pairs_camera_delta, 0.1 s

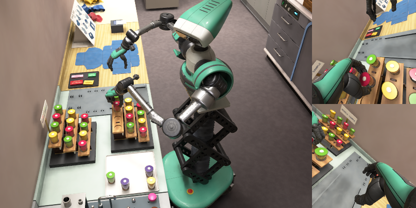R -230 -223 1935, 3 78 63, -98 15 -15, 69, tips 15 4 124, 21 89 126, 4 89 125, -13 89 122, -28 89 109. L -220 -3 1769, 2 76 65, 79 38 -47, 39, tips 15 -19 124, 24 -72 125, 7 -73 125, -10 -43 56, -22 -42 51. Base. Camera 1297, -2 -77 -63

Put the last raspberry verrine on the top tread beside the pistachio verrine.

R: position x=+0 y=+0 z=+0 grip=+1 thumb thumb_x=+0 thumb_y=+0 thumb_z=+0 middle middle_x=+0 middle_y=+0 middle_z=+0 little little_x=+0 little_y=+2 little_z=+0 | L: position x=+0 y=-4 z=-4 grip=+3 thumb thumb_x=+0 thumb_y=+1 thumb_z=+0 index index_x=+0 index_y=-2 index_z=+0 middle middle_x=+0 middle_y=-3 middle_z=+0 ring ring_x=+0 ring_y=+1 ring_z=+0 little little_x=+1 little_y=+0 little_z=+0
